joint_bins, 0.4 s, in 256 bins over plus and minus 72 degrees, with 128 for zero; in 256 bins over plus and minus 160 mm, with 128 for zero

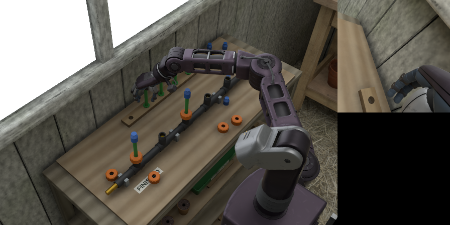R joints 101 47 -105 80 101 -46 -9, 614 -198 1010, 6 -2 -100, 79 61 3, 34, tips 12 16 104, 20 63 105, 5 63 106, -9 34 56, -18 33 50. Torso joints 662. Base. Camera -64 437 1960, 45 -50 -74, -74 -67 1

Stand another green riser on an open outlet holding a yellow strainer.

121 118 136 92 141 116 110 109 128 128 128 128 128 128 128 128 128 128 128 128 128 128 128 128 128 128 128
